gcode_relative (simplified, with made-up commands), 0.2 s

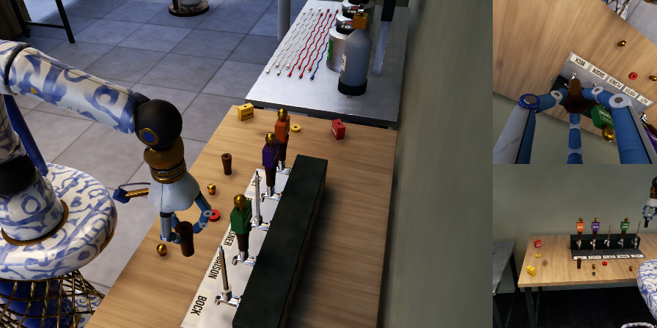R 508 -21 335, 1 0 -100, -1 100 0, 28, tips 0 -20 146, 19 10 146, -21 12 146. Base. Camera 816 -451 941, -28 70 -66, 94 33 -4

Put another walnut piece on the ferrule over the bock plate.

G91 G1 X28.5 Y8.6 Z29.2 A0.3 B0.0 C0.0 S13.2
